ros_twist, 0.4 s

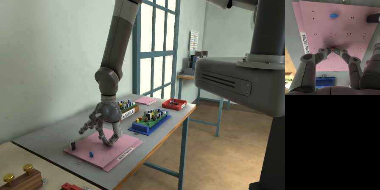R 396 401 25, 4 5 -100, 72 69 6, 6, tips 0 -16 176, 30 124 157, 0 13 178, -30 124 157. Base. Camera -321 455 419, 93 -26 -26, -27 -96 1

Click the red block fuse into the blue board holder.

twist: {linear: {x: 0.000, y: 0.000, z: 0.000}, angular: {x: 0.00, y: 0.00, z: 0.00}}
gripper: {position: 0.000}
thumb: {thumb_x: 0.000, thumb_y: 0.013, thumb_z: -0.005}
index: {index_x: 0.000, index_y: -0.031, index_z: 0.025}
middle: {middle_x: 0.000, middle_y: -0.012, middle_z: -0.005}
ring: {ring_x: 0.000, ring_y: -0.029, ring_z: 0.023}
cmd_vel: {linear: {x: 0.000, y: 0.000}, angular: {z: 0.000}}
